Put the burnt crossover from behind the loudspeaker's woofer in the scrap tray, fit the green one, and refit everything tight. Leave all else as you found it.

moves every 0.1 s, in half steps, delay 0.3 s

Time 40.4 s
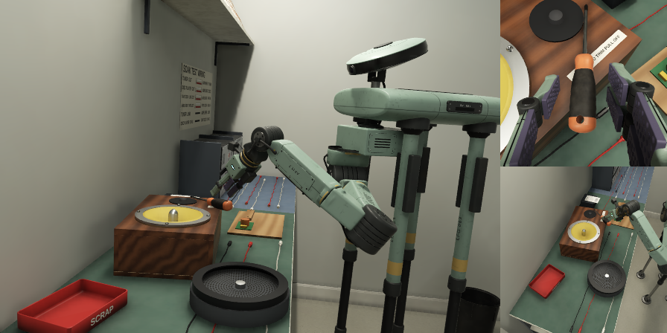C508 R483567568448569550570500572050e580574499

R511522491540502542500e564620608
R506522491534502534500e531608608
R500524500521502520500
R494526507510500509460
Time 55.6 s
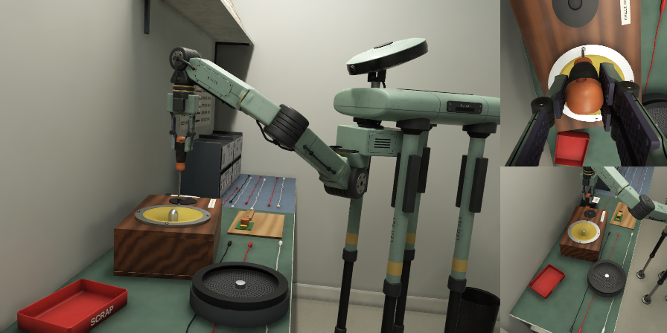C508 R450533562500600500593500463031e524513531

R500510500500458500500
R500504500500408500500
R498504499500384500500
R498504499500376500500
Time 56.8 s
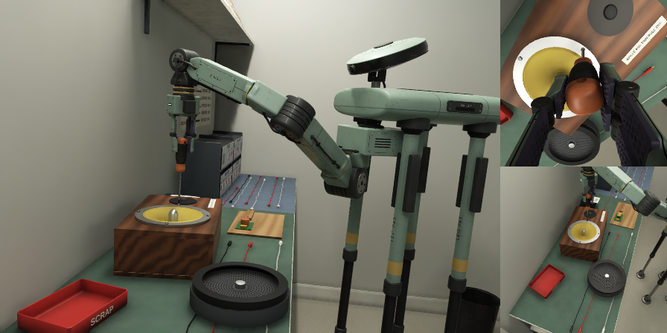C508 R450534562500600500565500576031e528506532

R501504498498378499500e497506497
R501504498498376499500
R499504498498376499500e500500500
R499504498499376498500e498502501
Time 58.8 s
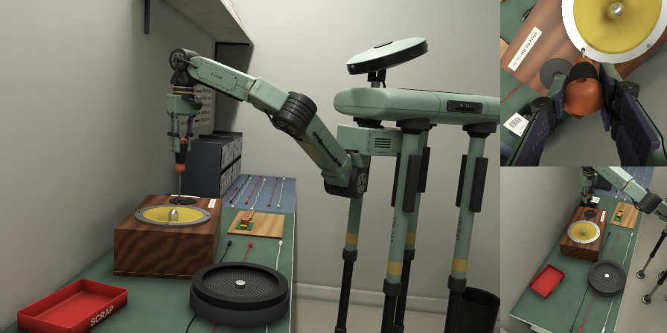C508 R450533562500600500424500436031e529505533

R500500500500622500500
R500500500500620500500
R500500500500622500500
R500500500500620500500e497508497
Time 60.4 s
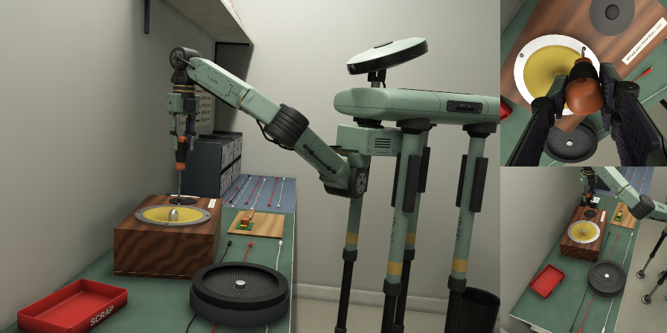C508 R450533562500600500589501545031e524513531

R500500500500624500500e500500500
R500500500500616500500e502502499
R500506500500572500500
R500510500500520500500
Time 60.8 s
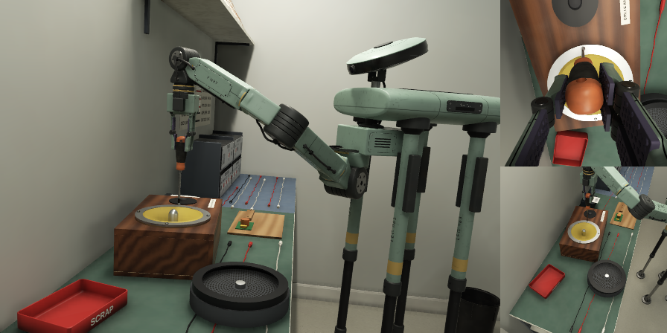C508 R450533562500600500593500463031e524513531

R500510500500458500500
R500504500500410500500
R500504500500382500500
R500504500500376500500
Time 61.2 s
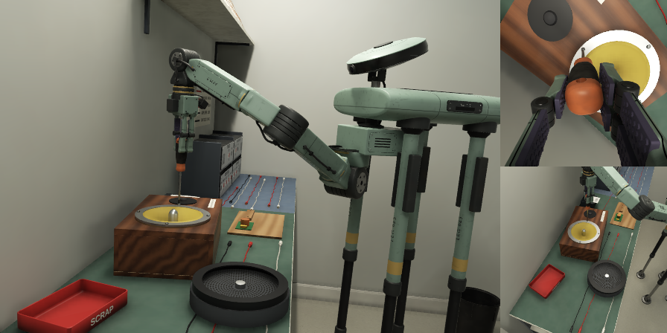C508 R450534562500600500570500428031e524513530

R498504499500378500500e519472507
R498504499500374500500
R498504499500376500500e505492503
R498504499498378499500
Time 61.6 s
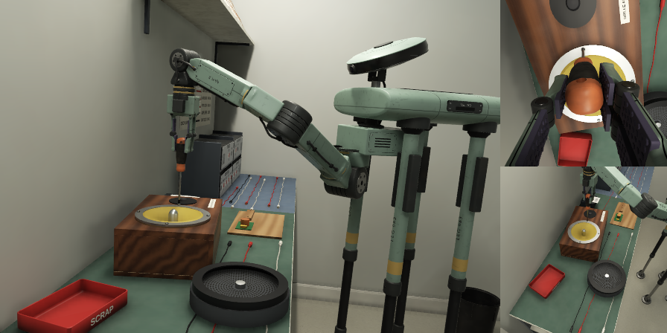C508 R450534562500600500600500501031e527508531

R499504498500376500500e499506498
R501504498500376500500
R501504498498374499500e497506497
R498504499498378499500
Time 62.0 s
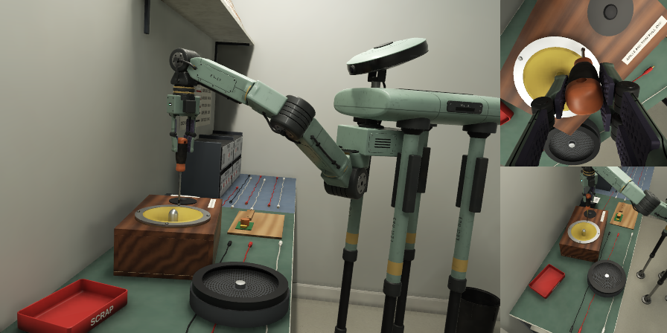C508 R450534562500600500565500576031e528506532

R498504499498378499500e496504499
R501504498500376500500
R501504498500378500500e497506497
R499504498501378498500e498504499
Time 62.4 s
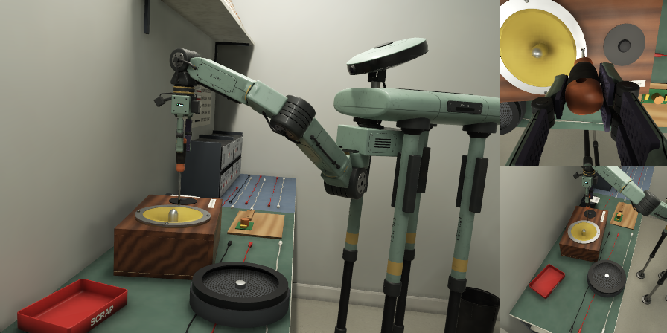C508 R450534562500600500484500599031e528506532

R499504498499378498500e496504501
R501504498499376498500e500500500
R501504498498378499500
R501504498501376498500e500502500
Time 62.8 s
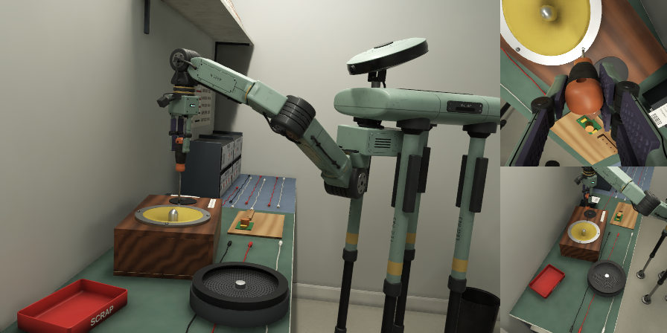C508 R450534562500600501415499552031e528506532

R501504498501378498500
R500504500499386498500e503492505
R500504500499424498500
R500504500499468498500
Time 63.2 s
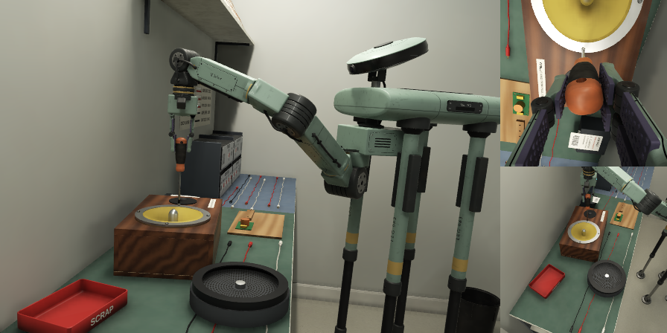C508 R450534562499600500405500470031e529506532

hold
hold
R502498499
R502490499500506500500
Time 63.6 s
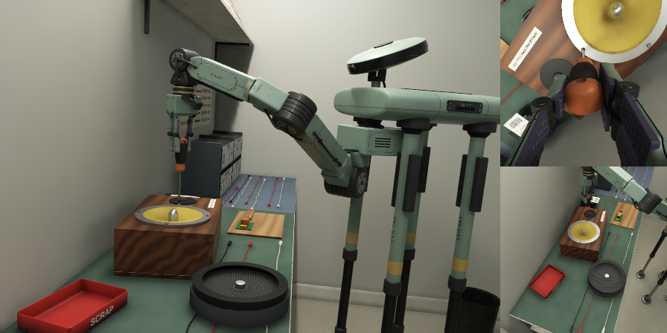C508 R450534562500600500426500432031e529504533

R502490501500546500500
R500492500501592498500e485526496
R498500501501616498500
R498502499500620500500
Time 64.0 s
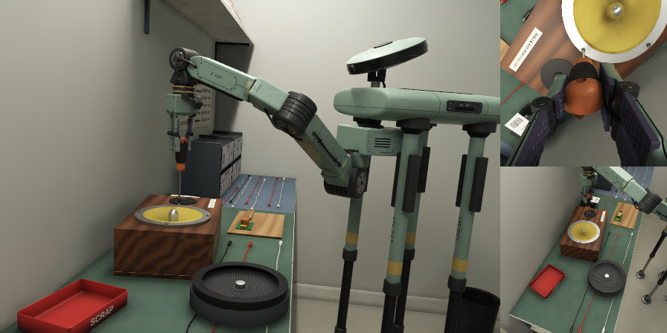C508 R450532562500600500419500442031e529504533

R500500500499620502500
R502498501500620500500
R500500500500620500500
R500500500500622500500e494508498
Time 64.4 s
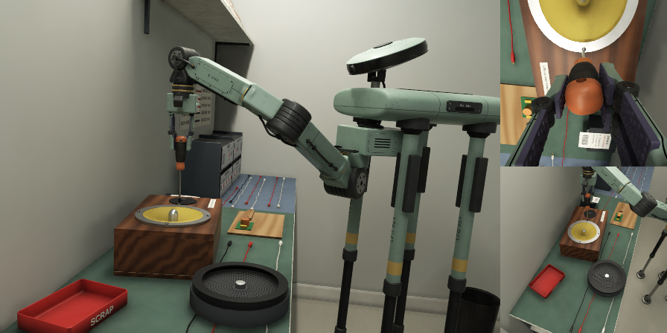C508 R450532562500600500402500521031e526510532

R500500500500622500500e500500500
R499500502500622500500e502498501
R499500502500620500500e500500500
R500500500500622500500e500500500
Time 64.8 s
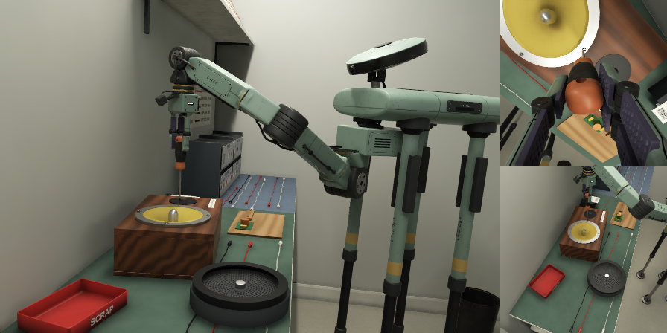C508 R450532562500600500452500588031e524512531

R500500500500620500500e502502499
R500500500500622500500e500500500
R500500500500620500500e502500499
R502500501500620500500e501500498
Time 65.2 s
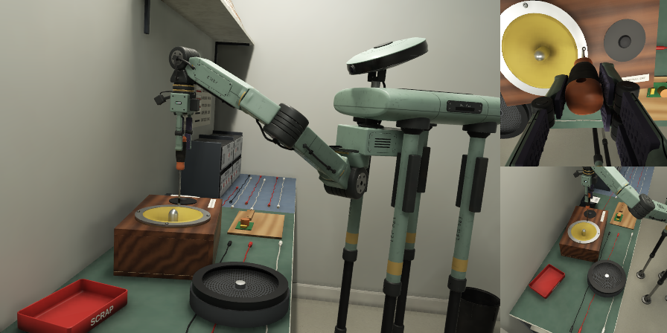C508 R450532562500600500534500594031e524512531

R502500499500622500500e501502498
R501500498500624500500e500500500
R500500500500622500500e500500500
R500498500500620500500e499498502
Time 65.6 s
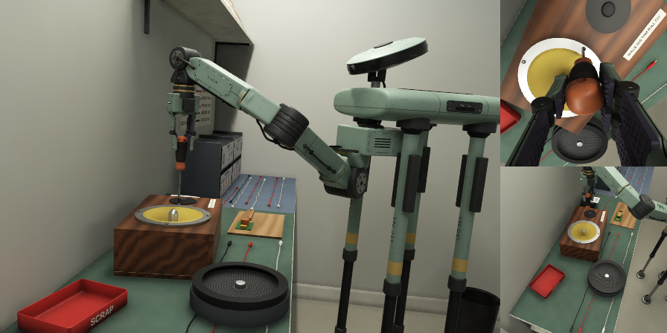C508 R450532562500600500593500536031e524512531

R500500500500620500500e498498501
R500502500500614500500e500500500
R500506500500576500500
R500512500500520500500
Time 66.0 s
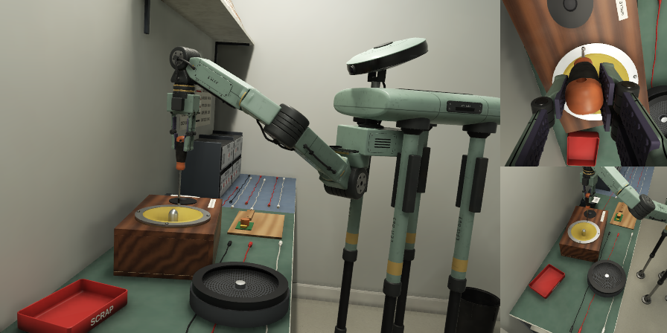C508 R450532562500600500593500463031e524512531

R500508500500458500500
R500504500500408500500
R498504499500382500500
R498504499500376500500
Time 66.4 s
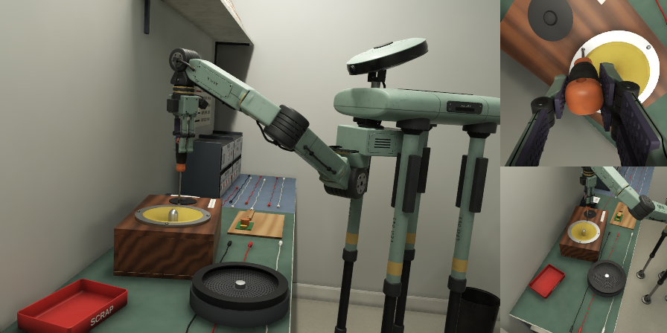C508 R450534562500600500577500436031e525513531

R498504499500374500500
R498504499500376500500
R498504499498374499500e507488504
R500504500498376499500e502496501
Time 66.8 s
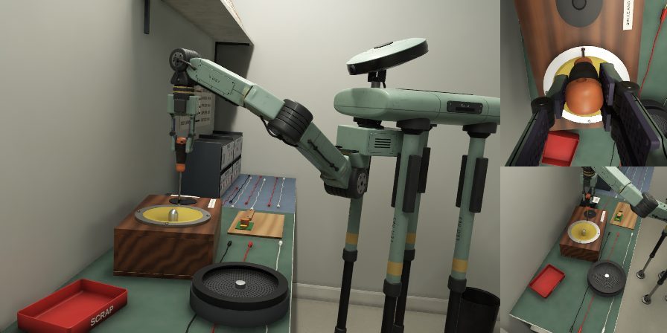C508 R450534562500600500599500514031e527508532

R501504498498376499500e499502498
R501504498500374500500e501500498
R499504498500374500500e498504499
R499504498498376499500
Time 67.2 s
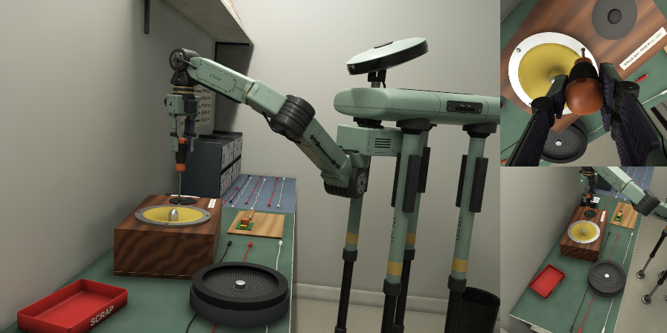C508 R450534562500600500553500585031e528506532

R499504498498374499500e498502499
R501504498498372499500
R501504498498374499500e497506497
R501504498499384498500
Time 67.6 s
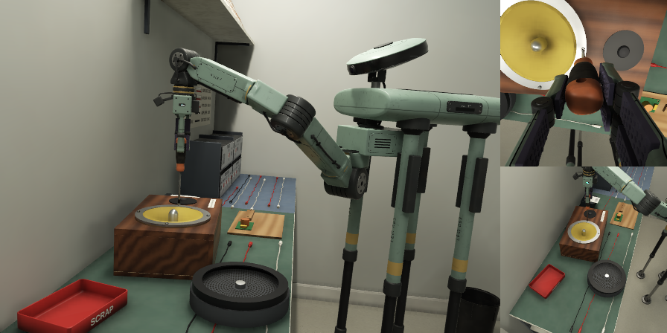C508 R450533562500600500480499598031e528506532

R499504498499424498500
hold
hold
R501504498498498499500
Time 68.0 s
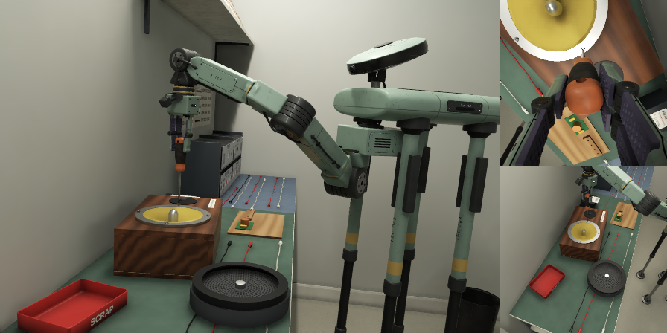C508 R450533562500600500412499548031e529506533

hold
hold
R500498500
R500490500
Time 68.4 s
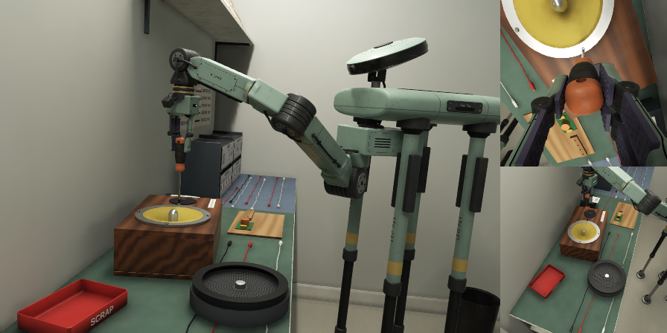C508 R450533562499600500411499546031e529505532

R501484498
R502482501500506500500
R499486504500542500500
R498492508500582500500
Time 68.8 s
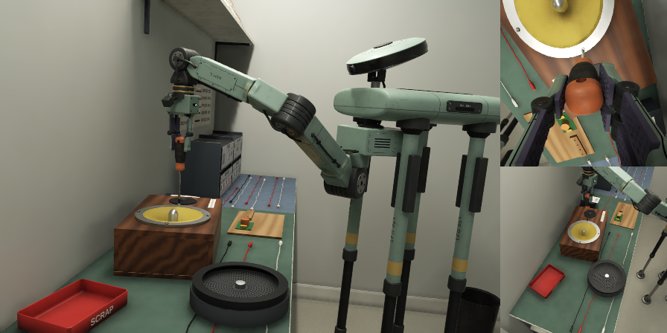C508 R450532562500600500411500546031e529505533

R498494508500606500500
R498494508500612500500
R498492508500614500500
R497494510498614499500e486510507
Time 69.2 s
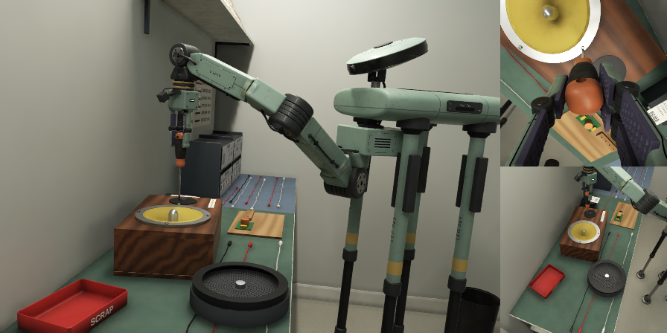C508 R450530563500600500441500581031e526507534

R500494508500614500500e494500507
R500494508500614500500e498494508
R498492508500614500500e498494508
R497494510500614500500e496496507
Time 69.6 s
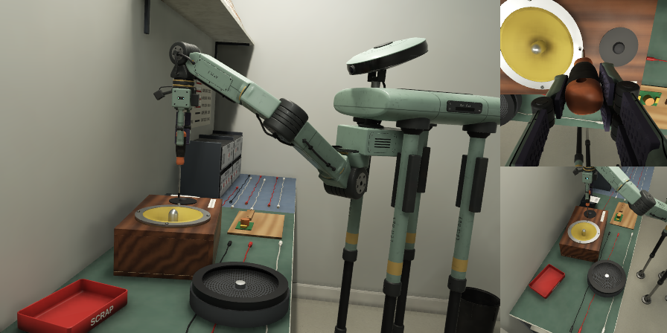C508 R449529565500600500518500598031e524509535

R497498510500614500500e497498505
R500500508500616500500e497498503
R500500508500616500500e495498505
R498498508500614500500e497500505
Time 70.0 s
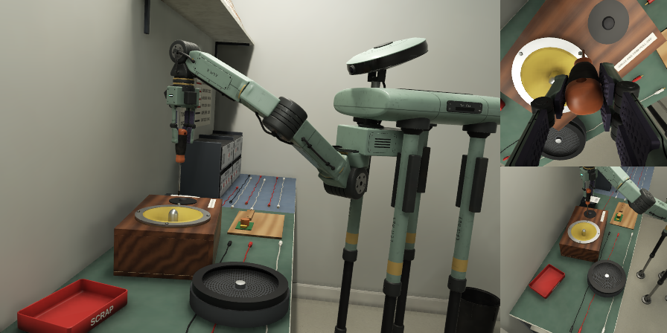C508 R449528567500600500583500556031e523508536

R497500510500614500500e495500505
R497500510500616500500e497500505
R500500508500612500500e497500503
R500498508500606500500e497500505
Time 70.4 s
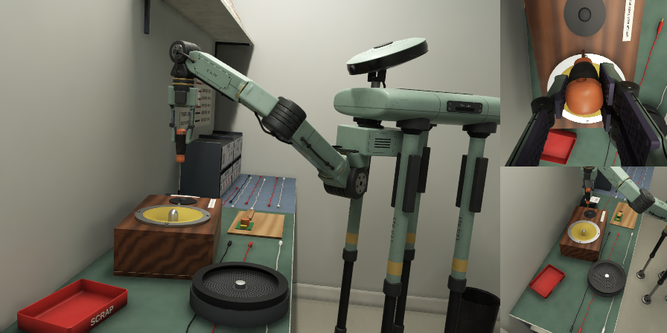C508 R448528568500600500598500478031e522508537

R498498506500588500500e497498503
R499500504500564500500
R499500502500534500500
hold
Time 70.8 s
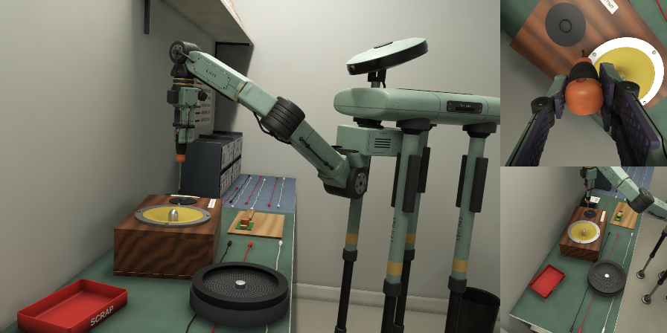C508 R448527570500600500558500419031e522508538

hold
hold
B501501499
B502506498
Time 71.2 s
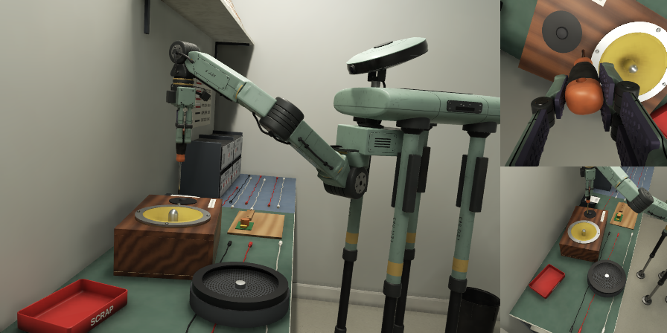C508 R448527570500600500545500411031e521508538

B505513496
B508520493
B511526490
B513531488
B515535487
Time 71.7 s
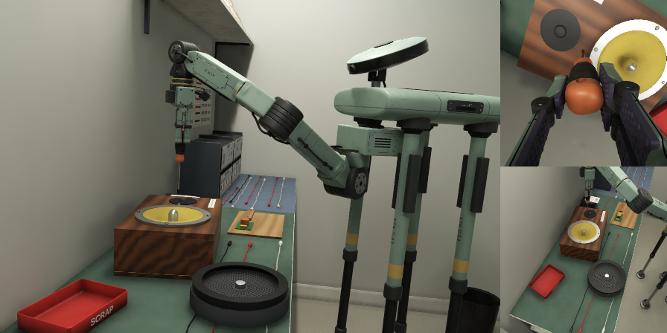C508 R447527567500600500544500410031e520508534

B516539486
B517542485
B517543484
B518543484
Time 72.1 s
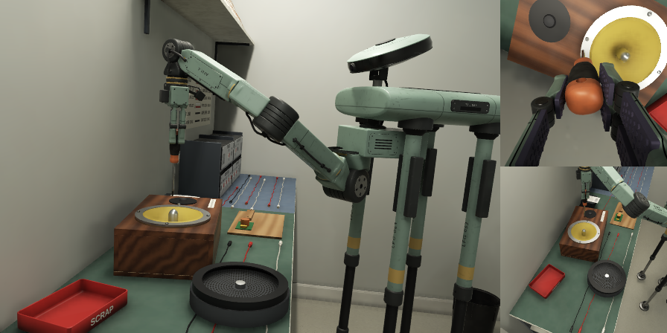C508 R444527559500600500541500409031e515508523

B518542484
B517539485
B515536486
B513532488
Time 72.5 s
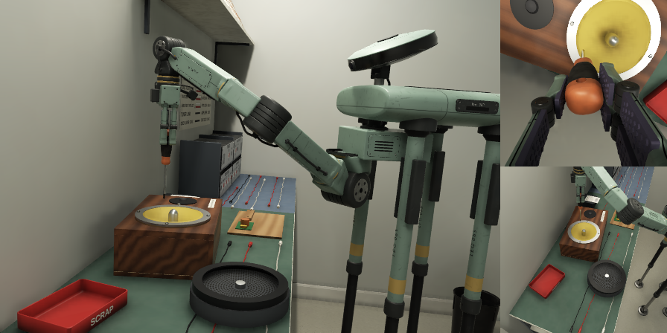C508 R439528549500600500537500407031e509508510

B511527491
B509521492
B505514495
B503507497
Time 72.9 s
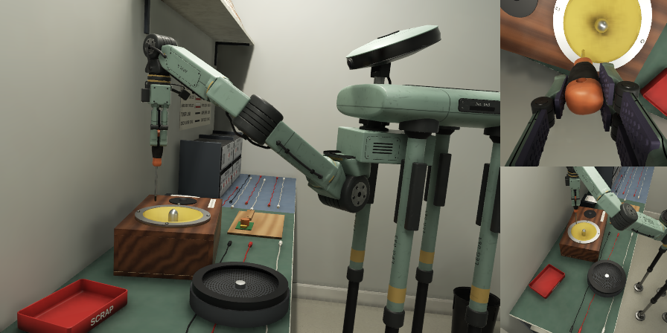C508 R436527542500600500534500406031e504508500

hold
hold
hold
hold
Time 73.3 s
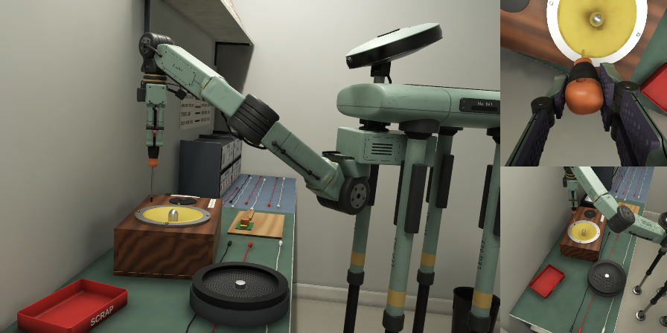C508 R434527539500600500533500405031e502508497

hold
hold
R501502498
R501514490500494500500
R500524484500490500500
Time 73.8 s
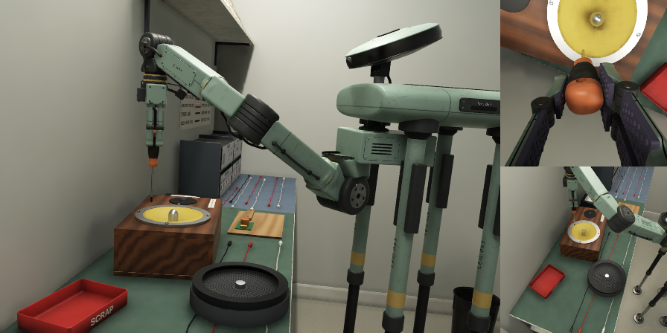C508 R434527539500600500533500405031e502508497

R500520485500492500500
hold
hold
hold
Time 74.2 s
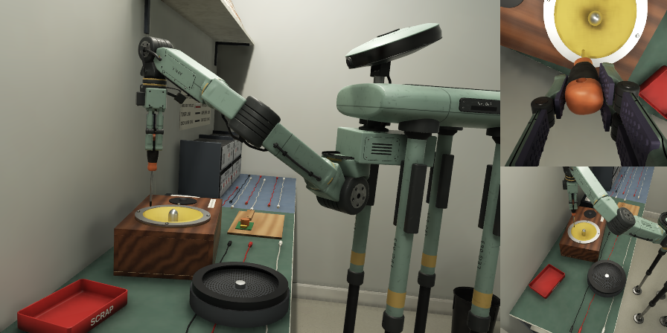C508 R434531537500600500537500407031e503510494

R467504499
R440508500
R449512503
R479512501
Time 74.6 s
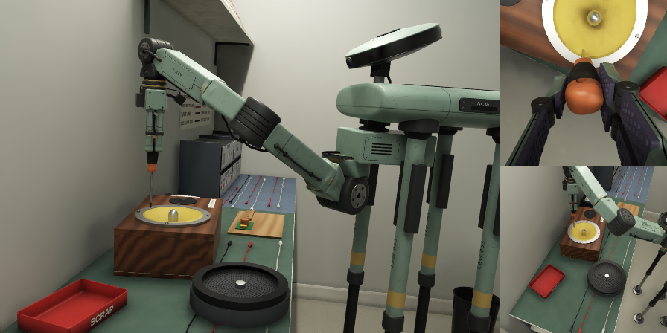C508 R434531537500600500537500407031e503510494

R499510498
R501510498500492500500
R499508502500454500500
R499506502500410500500
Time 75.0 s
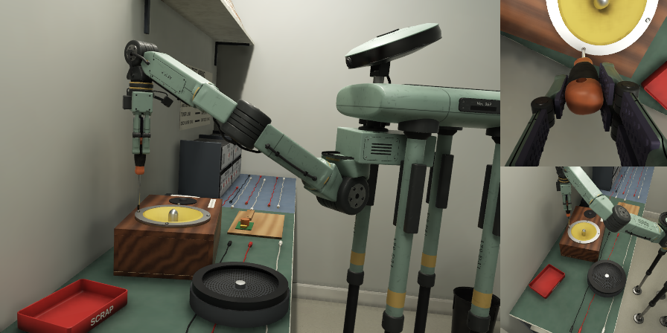C508 R426533537500600500537500407031e498511500

R500504500500386500500
R498504499500384500500
R498506501500384500500
R498506501500380500500
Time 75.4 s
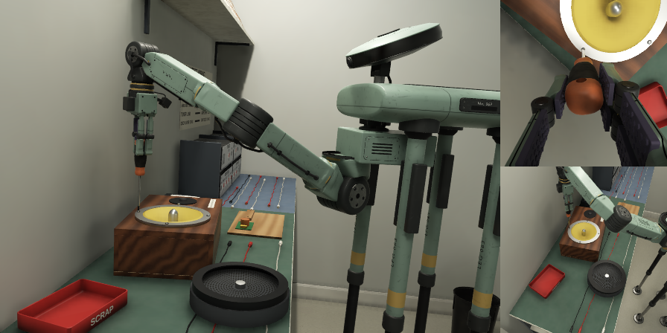C508 R426534537500600500578500438031e500510500

R498504499500380500500
R498502499500382500500e506492500
R500502500498382499500
R500502500498382499500
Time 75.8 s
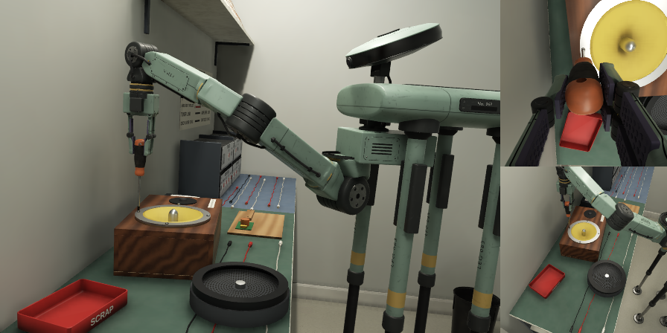C508 R426534537500600500600500504031e501508500

R500502500498382499500e507490504
R500502500498380499500e501498502
R500502500498382499500
R500502500498382499500e500500500
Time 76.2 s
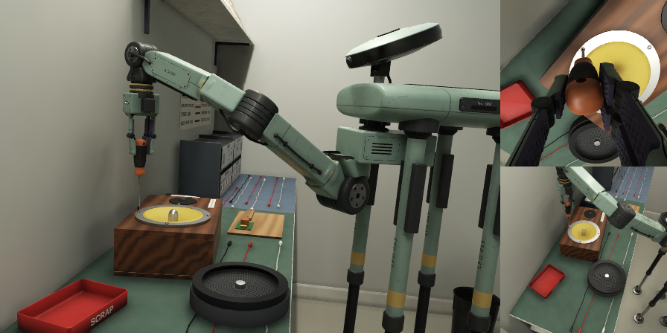C508 R426534537500600501556500583031e502505501

R501502498498382499500e498504499
R501502498498382499500
R501502498498384499500e499500502
R501502498498382499500e498504501
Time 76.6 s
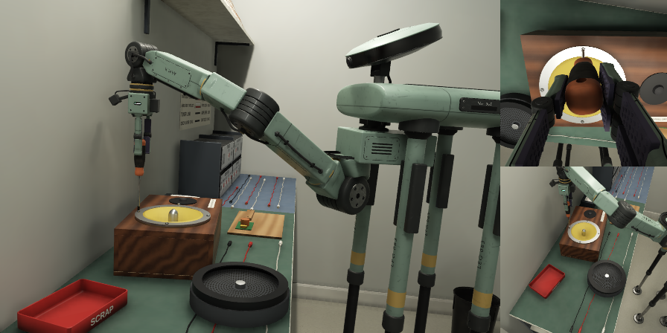C508 R426534537500600500476500597031e502505501

R501502498499384498500
R500502500499382498500e499500504
R500502500499382498500e495502503
R500502500499384498500e498504501
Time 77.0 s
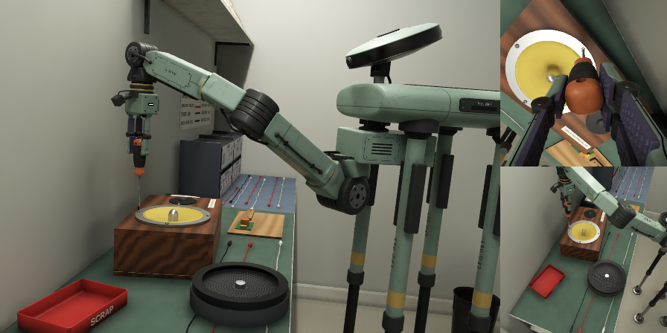C508 R426534537500600500413499549031e503505501

R500502500501382498500e498502501
R502502501501388498500e500502500
R502502501501428498500
R500502500501470498500
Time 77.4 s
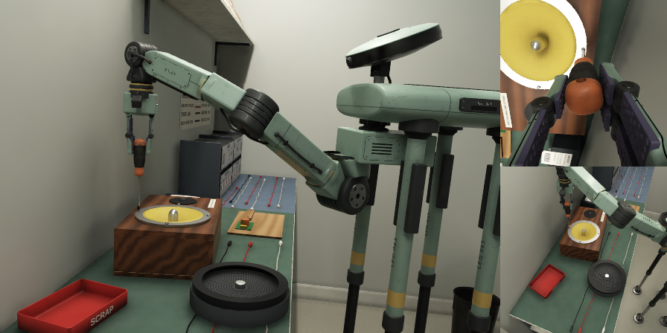C508 R426534537500600500405500468031e502505501

hold
hold
R502496501
R502490501500508500500
